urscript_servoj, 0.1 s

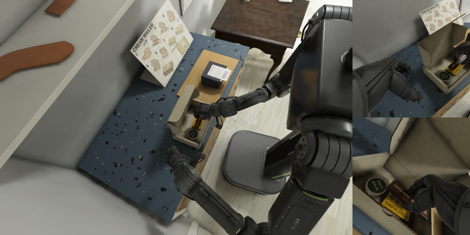R joints 2 -1 -44 103 -33 -74 47, 430 24 876, 15 -2 -99, 99 -5 15, 20, tips 13 22 105, 19 55 105, 5 55 105, -9 36 47, -18 35 43. L joints 1 52 -3 118 67 -65 13, 443 257 1002, -10 -33 -94, -95 30 0, 56, tips 12 -6 105, 18 -74 105, 3 -74 105, -10 -74 102, -24 -76 91. Torso joints 833. Base. Camera 313 391 1759, 25 -34 -91, -94 -31 -14
servoj([0.0268, -0.0220, -0.7695, 1.8061, -0.5765, -1.2883, 0.8213]) # right
rq_move(191) # right
set_thumb([0.013, 0.022, 0.105]) # right
set_index([0.019, 0.055, 0.105]) # right
set_middle([0.005, 0.055, 0.105]) # right
set_ring([-0.009, 0.036, 0.047]) # right
set_little([-0.018, 0.035, 0.043]) # right
servoj([0.0117, 0.9144, -0.0567, 2.0668, 1.1772, -1.1416, 0.2314]) # left
rq_move(79) # left
set_thumb([0.012, -0.006, 0.105]) # left
set_index([0.018, -0.074, 0.105]) # left
set_middle([0.003, -0.074, 0.105]) # left
set_ring([-0.010, -0.074, 0.102]) # left
set_little([-0.024, -0.076, 0.091]) # left
set_torso([0.833])
set_base([0.000, 0.000, 0.0000])

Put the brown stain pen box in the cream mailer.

servoj([0.0942, -0.0225, -0.7471, 1.6672, -0.4378, -1.2766, 0.8294]) # right
rq_move(238) # right
set_thumb([0.015, 0.045, 0.097]) # right
set_index([0.018, 0.042, 0.101]) # right
set_middle([0.004, 0.044, 0.100]) # right
set_ring([-0.009, 0.035, 0.047]) # right
servoj([0.0082, 0.9151, -0.0543, 2.0675, 1.1789, -1.1401, 0.2299]) # left
rq_move(78) # left
set_thumb([0.012, -0.005, 0.105]) # left
set_little([-0.024, -0.076, 0.092]) # left
set_base([0.000, 0.000, 0.0005])
